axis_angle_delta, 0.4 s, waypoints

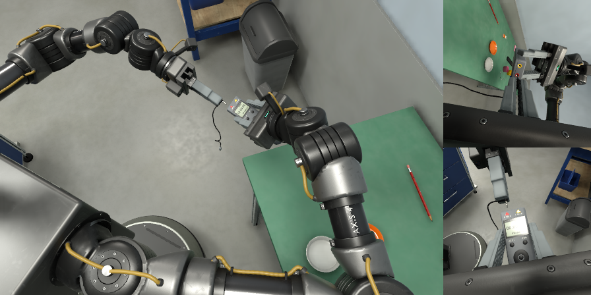R 484 -273 310, 27 75 -61, 96 -16 24, 39. L 479 -197 321, -9 -96 -27, -27 -24 93, 6. Camera 127 -450 965, 35 25 -90, 47 -88 -7

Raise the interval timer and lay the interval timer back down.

right position: 0.0 0.0 0.0; gripper: 3.0
left position: 0.1 -0.3 -0.2; rotation: -0.80 0.21 -0.56 1.8; gripper: 0.0
